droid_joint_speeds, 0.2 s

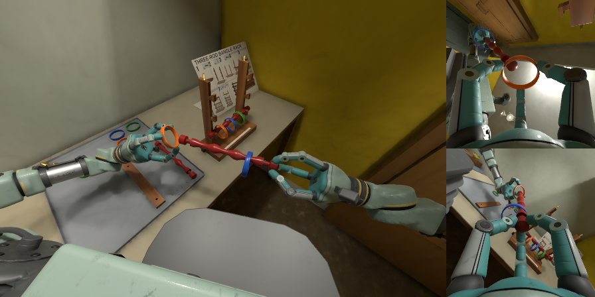R joints 66 68 -90 137 17 17 116, 344 -60 237, 15 99 4, 95 -15 26, 19, tips 0 -15 146, 16 10 146, -16 10 145. L joints 24 75 -52 108 0 73 -72, 389 241 231, 21 -89 41, 95 29 14, 63, tips 0 39 146, 34 -20 146, -34 -20 146. Torso joints 300. Base. Head 12 48. Camera 101 17 553, 65 14 -75, 21 -98 0

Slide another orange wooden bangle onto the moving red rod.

[0.00, 0.00, 0.00, 0.00, 0.00, 0.00, 0.00, 0.97, 0.000, 0.000, 0.000, 0.000, 0.000, 0.000, 0.000, 0.000, 0.000, 0.00, -0.10, -0.01, 0.22, 0.11, -0.36, 0.01, 0.66, 0.000, 0.000, 0.000, 0.000, 0.000, 0.000, 0.000, 0.000, 0.000, 0.000, 0.000, 0.000, 0.00, 0.00, 0.00]
